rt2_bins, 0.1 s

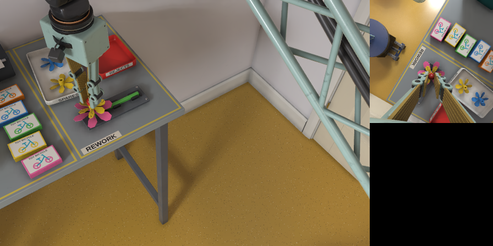R 850 137 87, 0 0 -100, 92 39 1, 20. Camera 164 361 871, 48 -38 -79, -58 -81 3

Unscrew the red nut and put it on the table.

0 128 128 128 127 128 159 238
